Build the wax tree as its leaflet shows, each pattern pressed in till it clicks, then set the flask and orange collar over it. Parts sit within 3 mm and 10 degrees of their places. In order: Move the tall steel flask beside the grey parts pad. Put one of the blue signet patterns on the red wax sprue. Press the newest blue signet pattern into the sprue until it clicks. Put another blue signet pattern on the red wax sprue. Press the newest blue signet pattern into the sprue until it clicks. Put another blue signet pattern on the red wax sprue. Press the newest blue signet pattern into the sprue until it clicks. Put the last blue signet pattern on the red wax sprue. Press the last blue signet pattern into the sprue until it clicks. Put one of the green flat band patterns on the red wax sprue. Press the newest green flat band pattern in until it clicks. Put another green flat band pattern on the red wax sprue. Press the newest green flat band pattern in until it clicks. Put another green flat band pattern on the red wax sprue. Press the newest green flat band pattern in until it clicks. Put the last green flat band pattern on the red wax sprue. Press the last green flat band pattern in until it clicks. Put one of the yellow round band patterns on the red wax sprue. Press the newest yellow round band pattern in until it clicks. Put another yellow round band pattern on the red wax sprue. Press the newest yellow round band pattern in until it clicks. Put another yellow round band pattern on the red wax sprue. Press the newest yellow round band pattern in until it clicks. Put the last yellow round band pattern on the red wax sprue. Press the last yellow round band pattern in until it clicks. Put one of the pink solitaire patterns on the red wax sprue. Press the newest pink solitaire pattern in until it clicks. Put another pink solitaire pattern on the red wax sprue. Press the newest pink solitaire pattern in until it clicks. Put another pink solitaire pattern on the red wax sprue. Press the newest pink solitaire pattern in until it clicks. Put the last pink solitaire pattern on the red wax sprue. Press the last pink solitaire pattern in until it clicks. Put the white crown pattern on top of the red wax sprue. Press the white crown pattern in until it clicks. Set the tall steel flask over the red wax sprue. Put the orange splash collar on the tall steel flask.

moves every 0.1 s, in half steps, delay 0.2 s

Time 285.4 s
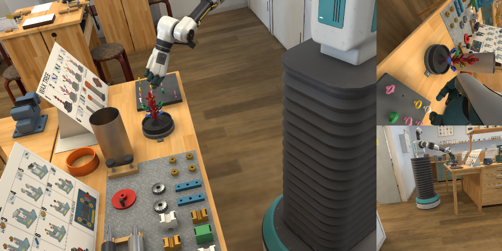C537 R437675552452582530491530405013t515527624i515566626m506543574r490540566l479539560e526605600

R515522537468482464500
R515518521466480475500
R512516507469482481500
R508516502480488490500
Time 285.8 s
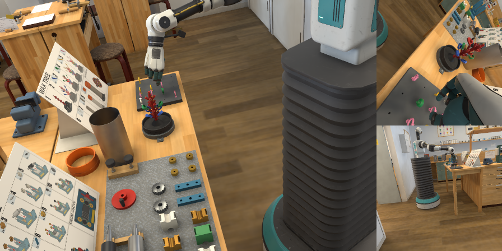C537 R439680565475596515504517402013t515527624i515566626m506543574r490540566l479539560e524615596

R507518497490494497500
R505512499498498499500
hold
hold
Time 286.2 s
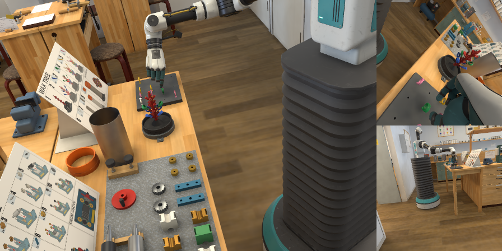C537 R441685565483598497514500401013t515527624i515566626m506543574r490540566l479539560e521622589

hold
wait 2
R503494499
hold
hold
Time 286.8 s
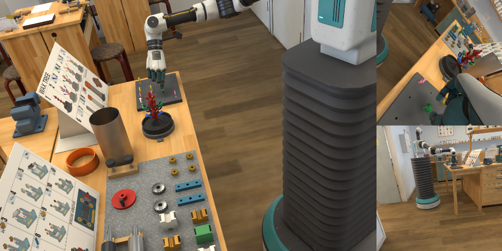C537 R441686565483599497514500401013t515527624i515566626m506543574r490540566l479539560e520623589

hold
R504508498
R502522497
R502526497
R502522497i500499500
